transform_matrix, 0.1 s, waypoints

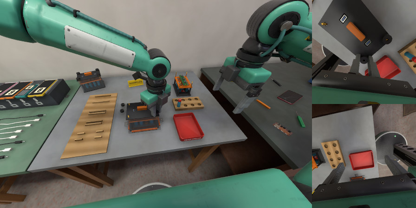R 372 -297 215, -1 0 -100, -100 0 1, 110. L 427 -57 116, 0 0 -100, 56 -83 0, 21. Base. Head -8 45. Camera 135 -14 457, 70 -10 -71, -14 -99 0
right matrix: 0.001 -1.000 -0.005 0.372 -1.000 -0.001 -0.004 -0.297 0.004 0.005 -1.000 0.215; gripper: 0.110
left matrix: 0.826 0.563 0.000 0.427 0.563 -0.826 -0.002 -0.057 -0.002 0.001 -1.000 0.116; gripper: 0.021
base: 0.000 0.000 0.000
head: -0.144 0.779

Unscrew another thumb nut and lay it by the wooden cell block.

left matrix: 0.549 0.836 0.000 0.426 0.836 -0.549 -0.001 -0.056 -0.001 0.000 -1.000 0.116; gripper: 0.000
head: -0.142 0.779
